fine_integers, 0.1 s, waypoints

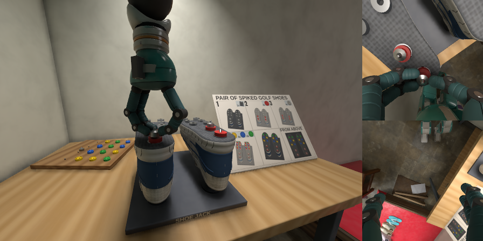R 413 -151 347, 0 0 -100, 1 100 0, 126, tips 0 -75 146, 12 74 147, -12 74 147. L 295 267 183, 0 0 -100, 32 -95 0, 13, tips 0 18 130, 12 -13 131, -12 -13 131. Base. Head 46 11. Camera 172 67 256, 68 70 -19, 72 -70 0
41271,-15145,34690,-91,-31408,-35,12610,0,-7490,14558,1151,7364,14674,-1152,7364,14674,29523,26708,18312,-30979,-5116,46,1343,0,1766,12965,1152,-1277,13067,-1151,-1296,13146,0,0,0,7984,1933

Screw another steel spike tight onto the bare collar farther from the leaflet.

41196,-15110,34647,-135,-31440,-72,12610,0,-7487,14559,1152,7360,14675,-1151,7360,14675,29523,26708,18712,-27125,-15770,-16,1929,0,1932,12899,1151,-1601,12943,-1152,-1738,13030,19,45,1,7867,1952
